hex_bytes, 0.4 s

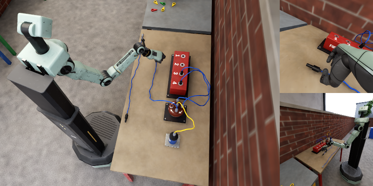R 64 1441 1104, 6 97 25, 99 -3 -14, 15, tips 22 33 129, 23 80 131, 8 52 90, -14 48 80. Base. Camera 2345, -5 88 48, 100 6 0

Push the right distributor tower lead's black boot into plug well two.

8A27D58F48178187B2DE7800800800800800800800800800800800800800800800
